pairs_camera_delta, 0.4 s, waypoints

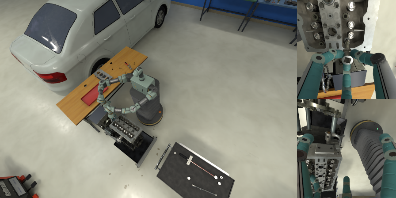R -524 111 1701, 22 43 87, 74 -66 14, 142, tips 0 -82 146, 71 41 147, -71 41 147. L -461 267 1641, 1 63 78, -11 77 -62, 17, tips 0 18 146, 14 -7 146, -13 -7 145. Base. Camera 2515, -9 -49 -87

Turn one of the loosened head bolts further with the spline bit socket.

R: position x=+0 y=+1 z=+0 rotation rx=+0.1 ry=+0.0 rz=+0.0 index index_x=-1 index_y=+0 index_z=+0 | L: position x=+0 y=+0 z=+3 rotation rx=+0.2 ry=-5.0 rz=-6.9 grip=-15 thumb thumb_x=+0 thumb_y=-19 thumb_z=-10 index index_x=-16 index_y=+14 index_z=-11 middle middle_x=+16 middle_y=+13 middle_z=-11 | base forward=+0 left=+0 turn_left=+0.0
